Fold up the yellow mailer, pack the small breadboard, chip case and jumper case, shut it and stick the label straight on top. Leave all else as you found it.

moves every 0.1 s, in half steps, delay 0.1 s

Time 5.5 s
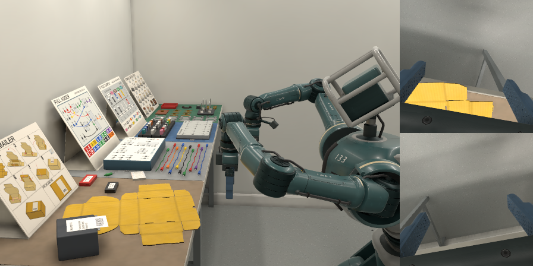C515 R552631671499600500490500400110e621570701 L524627574500600500491500400110e546590504

hold
R500496500 L500496500
R500486500e500486500 L500486500e500486500
R500474500e500472500 L500474500e500472500
R500462500e500462500 L500462500e500462500
R500454500e500458500 L500454500e500458502
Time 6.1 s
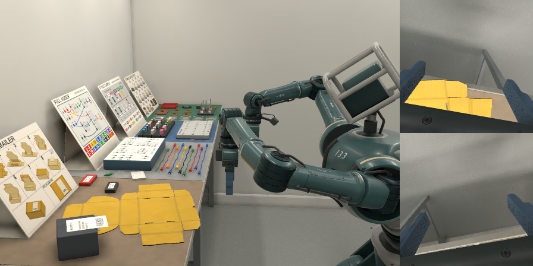C515 R552627671499600500490500400110e621567701 L524622574500600500491500400110e546586505

R500446500e502454498 L500446500e500454502
R500452500e502458500 L500452500e500456500
R500460500e500460500 L500460500e500458500
R500462500e500460500 L500462500e500460500
R500464500e500460500 L500464500e500462500
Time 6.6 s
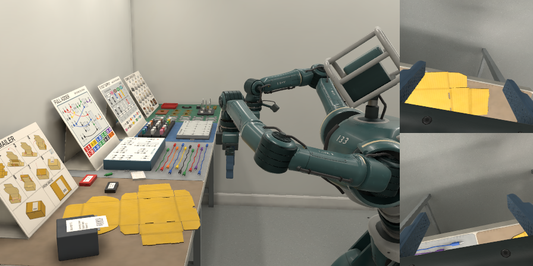C515 R552614671499600500490500400110e621555701 L524609574500600500491500400110e546574505

R500462500e500460500 L500462500e500462500
R500462500e500460500 L500462500e500460500
R500462500e500462500 L500462500e500460500
R500462500e500462500 L500462500e500462500
R500462500e500462500 L500462500e500462500
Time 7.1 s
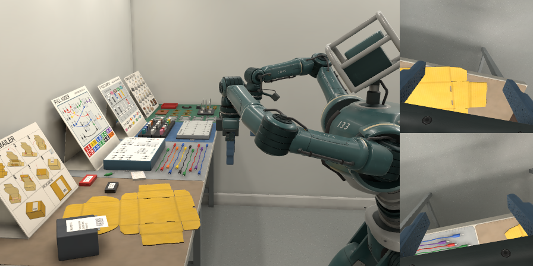C515 R552603671499600500490500400110e621544700 L524599574500600500491500400110e546563505

R500462500e500462500 L500462500e500462500
R500462500e500462500 L500462500e500462500
R500466500e498464502 L500466500e500464498
R500476500e498468502 L500476500e498470498
R500490500e498482502 L500490500e500484498
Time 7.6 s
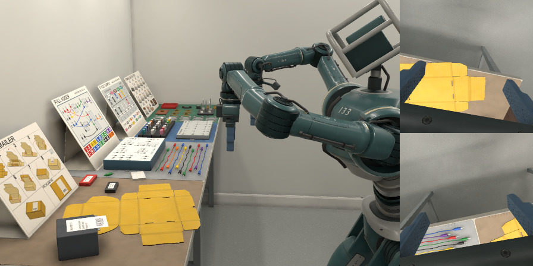C515 R552594671499600500490500400110e621533701 L524589574500600500491500400110e546553505

hold
hold
L500498500
hold
hold
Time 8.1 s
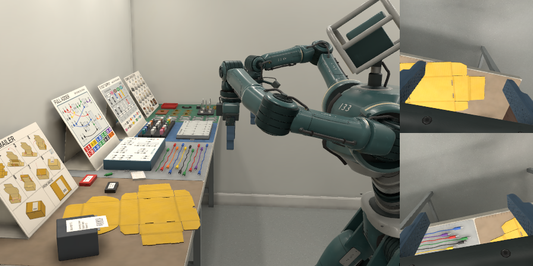C515 R552593671499600500490500400110e621531701 L524588574500600500491500400110e546551504

B503498502
B509493506
B516487511
B523481516
B530476521
B535472524
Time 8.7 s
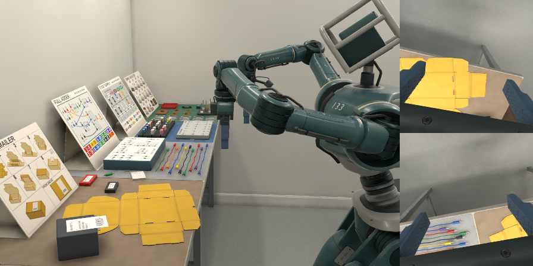C515 R543593674499600500493500400110e611531706 L519588576500600500494500400110e542551507

B539469527
B542468529
B544467529
B544466529
B542467529
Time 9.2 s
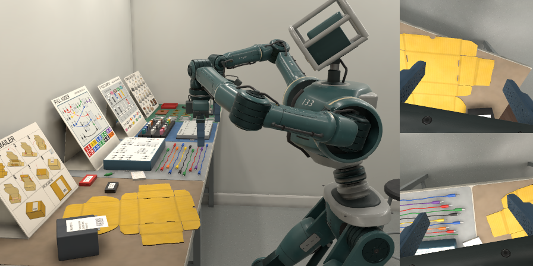C515 R517593682499600500503500400110e577531721 L501588582500600500503500400110e530551516

B539469528
B535472525
B531476521
B525481517
B518486513
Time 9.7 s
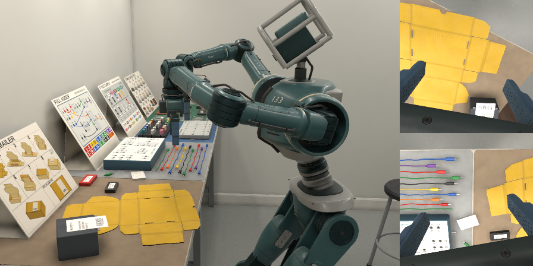C515 R484593687499600500514500401110e544531732 L479588587500600500514500401110e517551524

B511491508
hold
hold
hold
hold
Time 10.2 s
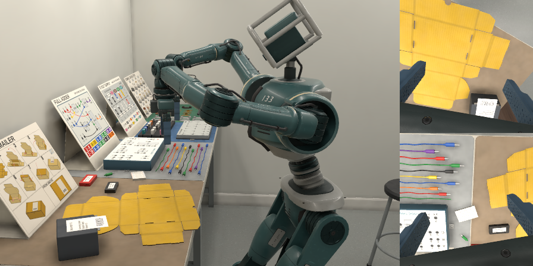C515 R476593688499600500516500401110e535531735 L474588587500600500517500401110e513551525

hold
R500500500500500500490 L473546507500500500460
L446590517500500500460
L434610519500500500460
L434608519500502502462
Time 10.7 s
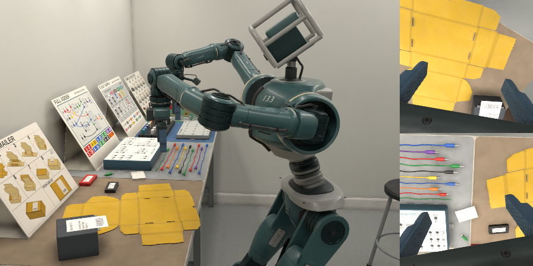C515 R476592688499600500516500401100e535531735 L469598589500600500517500401100e511556528

L436608518
R500500500 L436608518
L434606519
L434606519498500502500
L436608518
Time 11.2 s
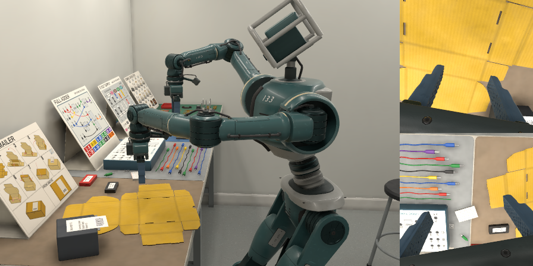C515 R476593688499600500516500401100e535531735 L451627594500600500516500401062e504571541

L440600518
L463562511501500504500
L487520505
hold
hold
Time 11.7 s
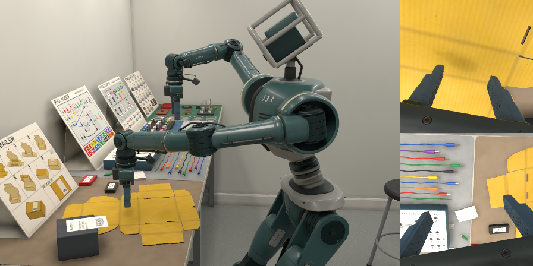C515 R476593688499600500516500401100e535531735 L439647598499600500516500401062e503582558

hold
R500500502500502500500
R501502506498506500500
R501504514496512501500
R502506520496518501500
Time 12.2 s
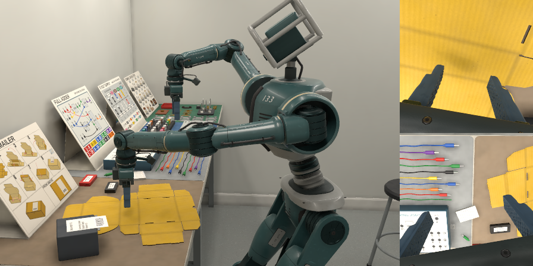C515 R476593689499600499513499401100e535532735 L439647597498600500516500401062e503582557

R503508526494524501500
R503512528492530502500e524522520
R506516531492534500500e527524521
R508522531489538498500e525536526
R507528527487542498500e526546528
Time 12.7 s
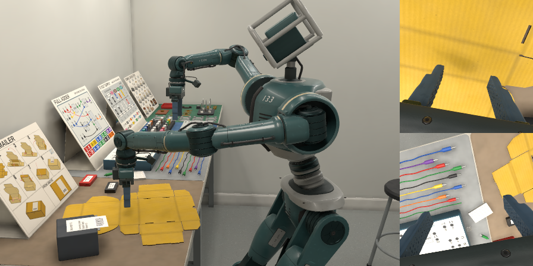C515 R477596696497600492486492401100e541538741 L439647597498600500516500401062e503582557

R506536521485544497500
R507542515482546493500
R507546505482546489500e512568522
R506552491481546487500e505572517
R503556475481544485500e498576513
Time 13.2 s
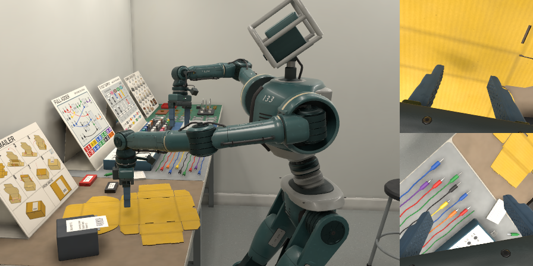C515 R479607700497597477445479419100e547554748 L439647598498600500516500401062e503581557

R500556459480540483500e483582507
R499556443482538481500e473584499
R496552427484534479500e464578493
R496546415486530478500e454572482
R496536403490524480500e440562473
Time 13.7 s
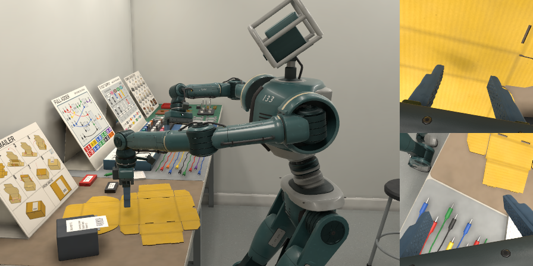C515 R479622686503592461417480448100e542576748 L439647598498600500516500401062e503581557

R500532396494520479500e432554464
R501524392498516480500e427540459
R506518393505514483500e424526454
R509512398510512486500e423512450
R514508406512510489500e424500445
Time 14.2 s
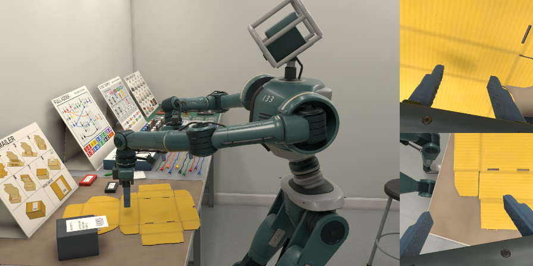C515 R479630657512590458407496463100e522589738 L439647598498600500516500401062e503581558

R516506413515508493500e428490445
R516506424518508497500e432480442
R514506436520508500500e438470443
R512504449521508504500e444460442
R508504460522510508500e453460444
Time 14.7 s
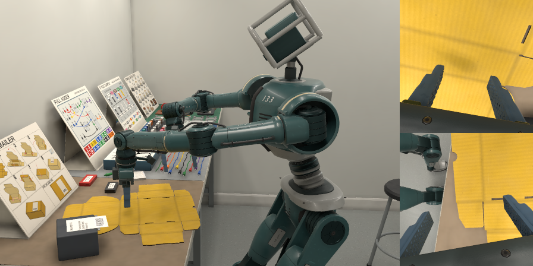C515 R483631636513595473405505471100e503585722 L439647597498600500516500401062e503582557

R506504468522510510500e460458449
R504504477520508510500e466456452
R501502485518508511500e474458460
R498502492516508511500e481464465 Le498496502
R497502494514506510500e486470470
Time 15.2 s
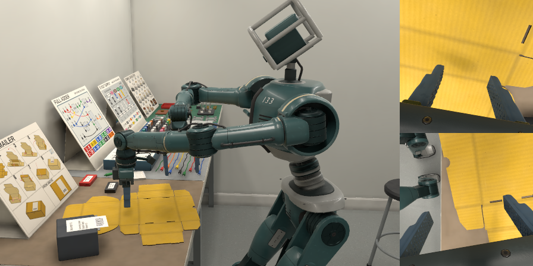C515 R484633629503600491402501480100e492574709 L439647598498600500516500401062e503582557

R497502496510506508500e490472478
R498502498507504507500
R498500498505502505500
Re498490492
hold
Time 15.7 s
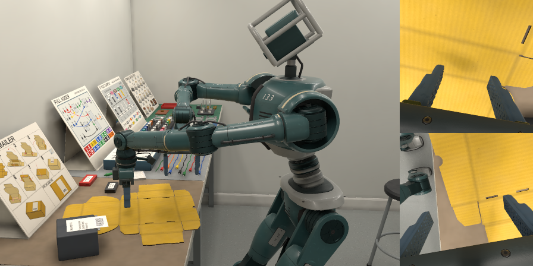C515 R483633628496600499401496484100e489568702 L439647597498600500516500401062e503581558

hold
hold
hold
hold
R498542502 L498534502
R496582503500502502500 L499564506500502500500
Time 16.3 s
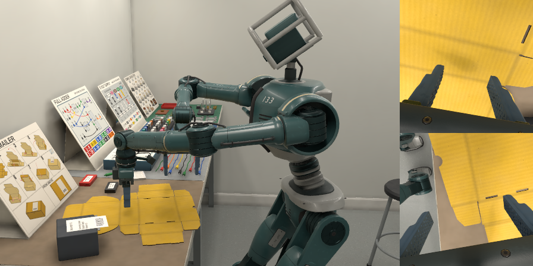C515 R483633628496600499401496484100e489567702 L439647597498600500516500401062e503582557

R496598501 L499560506
R498592498 L498536500
R500574500 L500518498
R500550500
R498524500
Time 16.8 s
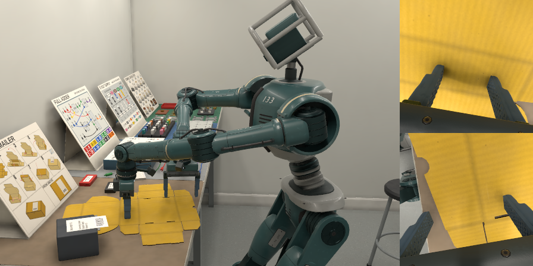C515 R483656628495600500401495485100e489579700 L439657598498600500515500401062e504587562

hold
R498508500
hold
hold
R498504500
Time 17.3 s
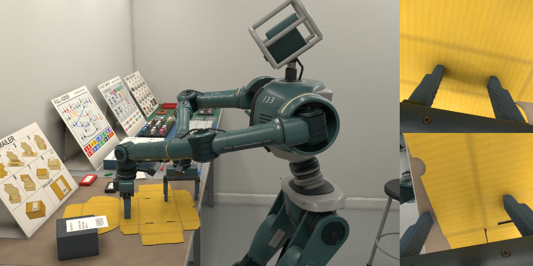C515 R482658628496600500401496484100e489580700 L439657598498600500515500401062e504588562

R496502501 L500512498
R487502498
R481502498
hold
hold
R492500500
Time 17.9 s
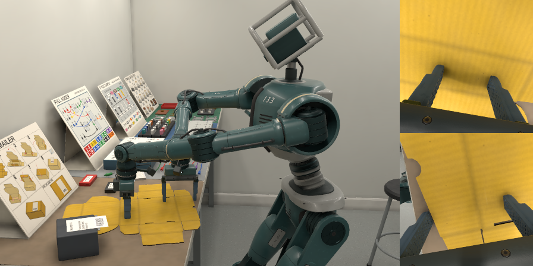C515 R481658628497600500401497484100e489580699 L439657598498600500515500401062e504588562

hold
hold
R494492499
R494480499
R492458500
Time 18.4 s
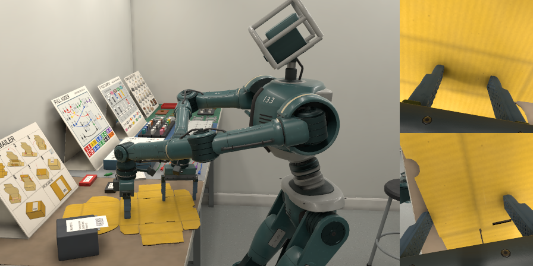C515 R481657628496600500401496485100e489580699 L439657598498600500515500401062e504588562

R487442498
R481432498
R473426495e498456502
R464422493e500456498
R456422492e499460494
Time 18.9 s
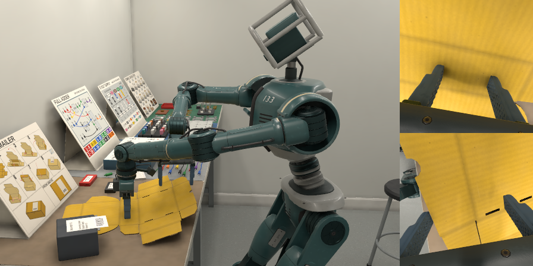C515 R477640628496600500401496484101e489572701 L439657598498600500516500401062e504587563

R445426490e498466490
R441432489e497466486
R443448491
R453468491
R491508498
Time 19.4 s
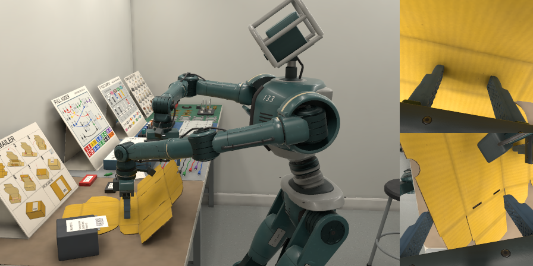C515 R466623626497600500401497484101e488563698 L438657598498600500516500401062e504587563

R531548504498502509500
R551564509495502527500
R553560510490500545469
R563548510477496549500
R572538513463492542460
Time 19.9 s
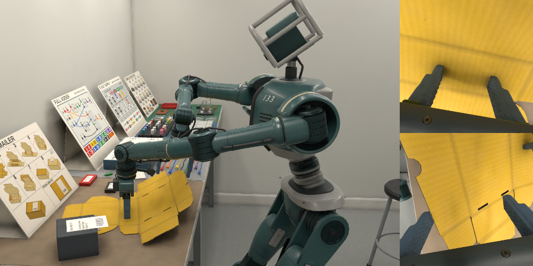C515 R477634628476597495404476484094e490566703 L439657598498600500516500401062e504587563

R563540508456486527466
R537544503460484516500
R516530501475490509500
hold
hold
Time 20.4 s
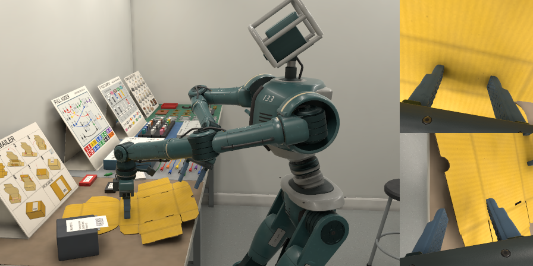C515 R489644629460584464413453487056e500579721 L439657598498600500516500401062e504587563

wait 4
R498502498
hold
hold
R498500500
hold
R492508500
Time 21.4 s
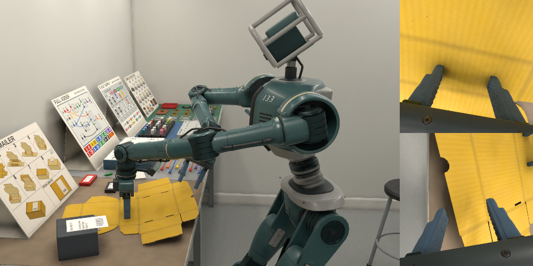C515 R488644629460584464413453487056e500579721 L439657598498600500516500401062e504587563

R484522499
R477534498e495504495
R475540497500498500500e494508491
R479532498500498500495e499514494
hold
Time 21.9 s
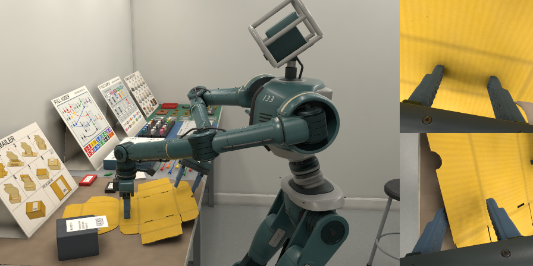C515 R484650629460584464413453486056e500581720 L439657598498600500516500401062e504587563

R498500498500500500485
R496496499
R487498498500500500478
R481502498
R477506496500502500490
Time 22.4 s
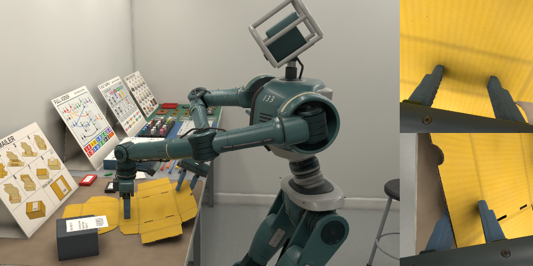C515 R483651629461584464413453485029e500581720 L438657598498600500516500401062e504587563

R479508496500502500487
R483508497
hold
hold
hold
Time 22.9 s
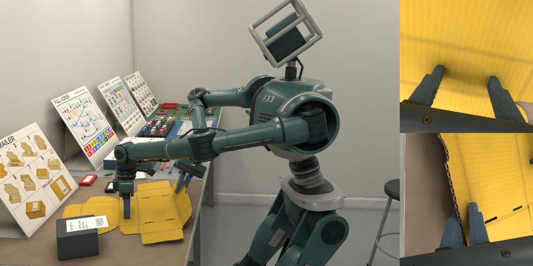C515 R480652628459584464413452486009e499582719 L438657598498600500516500401062e504587563

R488510500505500475495 L506468487498500502500
R480516500511498451495 L511426471499500504518
R483514497511500443500 L522412447500500508500
R491514498509500443500 L542432433500500508500
R494516501509502443500 L563468437499500506500
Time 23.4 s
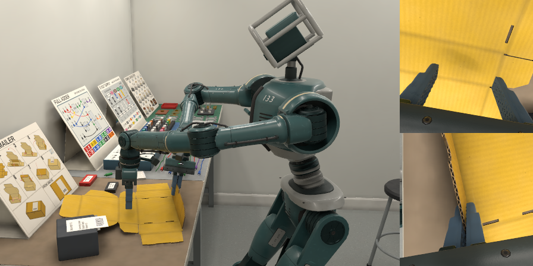C515 R476653628489594469403483484003e496575715 L443643590493600499516500401080e503580548

R494518501511502443500 L580498452499498504500
R496518501511500443500 L592526478499498506500
R498520500511500443500 L590548501499500506500
R498520502512500445500 L560538507
R500520502512500445500 L521514504500500500500
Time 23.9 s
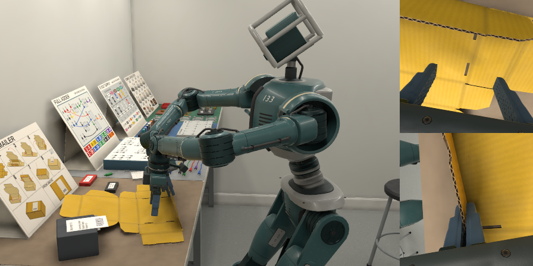C515 R474653627539589476408537484003e490579702 L465648583486599498516500401080e512578523

R500520502514500444500
R502520502512500447500
R504516499508500466500
R508514500504500491500
R511512502500500520500 L500500500
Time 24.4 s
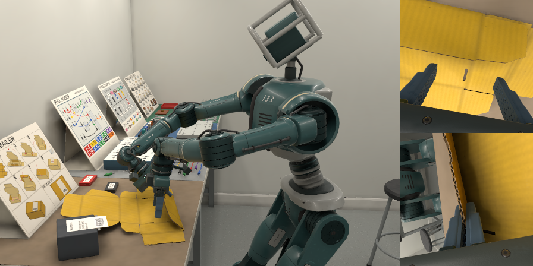C515 R473654627573566482431572488003e487590682 L465648583486599498516500401080e512578522

R511510504496500544500
R511510504495500556500 L512518512500500502500
R511512504491500561500e516450582 L533544532499500504500
R511514504492500563500e520454573 L533556534499500504500
R511516504492500565500 L516550517
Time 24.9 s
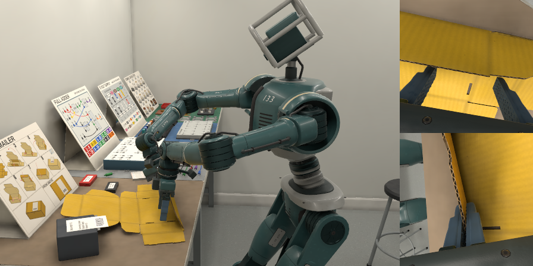C515 R475653627537590476407534484003e489580699 L470654587484599497516500401080e512581524

R509516504491500561500 L503534504500500502500
R507518503491500557533 L500522500
R502518502493500540500
R500514500
R500502500498500502500
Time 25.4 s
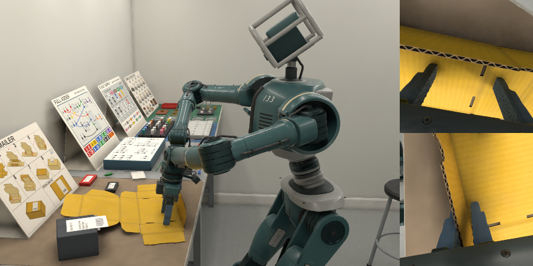C515 R476655628492595469402486483019e494573712 L471657588483598497516500401080e512583525

R500500500
R500500500500500500500
hold
R502470512
R509424527
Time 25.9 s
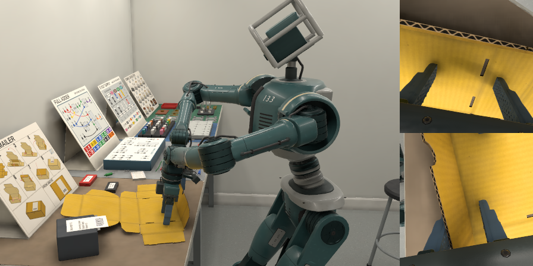C515 R477654628492595469402486483036e494573712 L471657588483598497516500401080e512583525

R511408547492514491500
R509426566480534479540e574476590
R492446573472544471540e584496588
R468456567472548469540
R435468545472548469540
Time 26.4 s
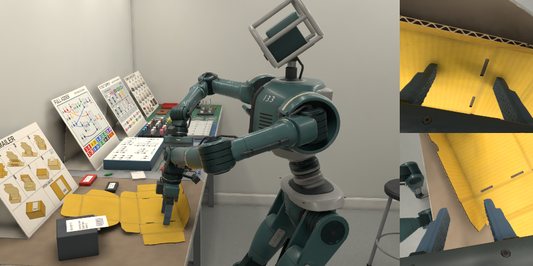C515 R478634644496590456401501510054e510567731 L471657588483598497516500401080e512583525

R406484518470548469540
R387498495470548469500
R382504480472548469500
R379506476472548469500e450520455
R377508477470548469500
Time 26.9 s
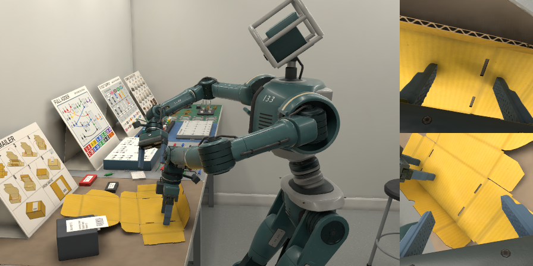C515 R451630646495575434420537547098e509572731 L471657588483598497516500401080e512583525

R377516475470548471500
R380526470472548471500
R390538466472550469500
R397550463472550469500
R427544469479536478500
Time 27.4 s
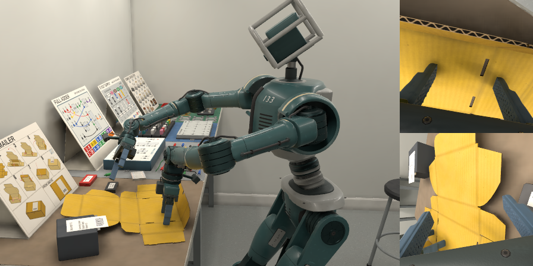C515 R419636639480556420461570559098e496583714 L471657588483598497516500401080e512584525

R468524484490516492500
hold
hold
hold
hold
hold
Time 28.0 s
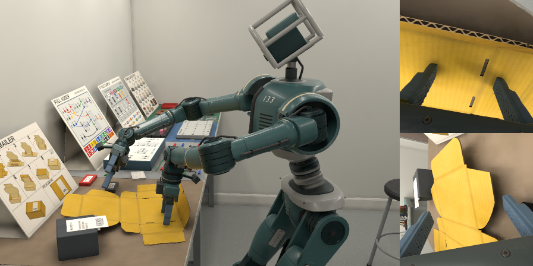C515 R413640636475552419472577558098e493590706 L471657588483598497516500401080e512584525

R498504498
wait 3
R497514484501500496500
R496524468502498491500
R494528460
R497522462500498498500
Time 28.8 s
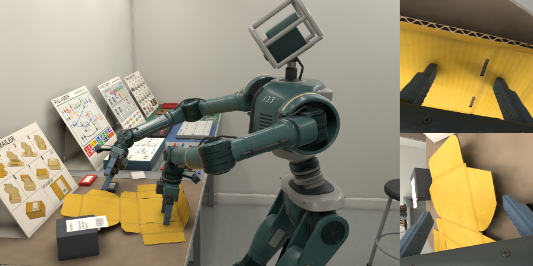C515 R412643632477553419474577558098e492591702 L471657588483598497516500401080e512584525

R502500479491496506500
R508476498482490514496
R518458509474480523500
R529450511469472530490
R533454512467464531500
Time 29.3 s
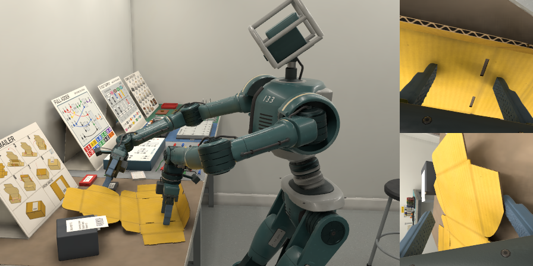C515 R415640628480541411462580546094e493595701 L471657588483598497516500401080e512584525

R534460508469456528484
R534468497479452528500
R534472487490450531478
R537474483499452535500
R541474478505456538477
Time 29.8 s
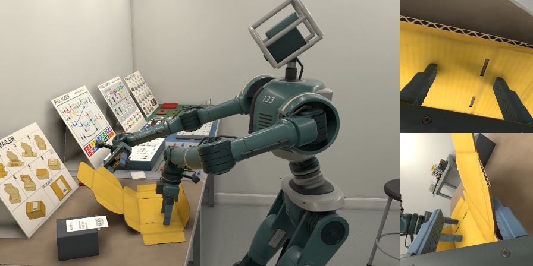C515 R424629630510519402429570507061e490598690 L471657588483598497517500401080e512584525

R541478478512462539500
R541482478516468542476e499466545
R541488482517474546500e507460566
R540492486517482546482e512466571
R531496492511490537500e516480560
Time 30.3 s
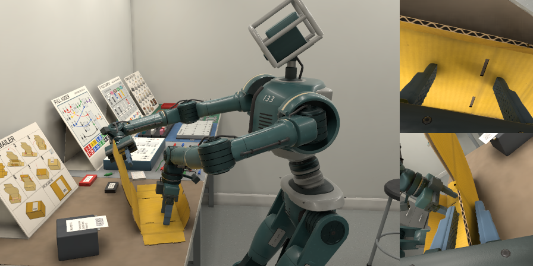C515 R435624625530539413409538486022e489589695 L471657588483598497517500401080e512583525

R521498494503496526487e515488544
R509502496501498514500e511496524
R505502495499498506500
hold
R507502495
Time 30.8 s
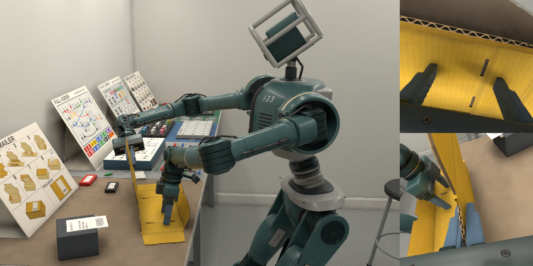C515 R440623624523550416403516484003e492586706 L471657588483598497516500401080e512583525

R524504497499498496500
R541508502500498498500
R549514503
R549522503
R547528501500498492500
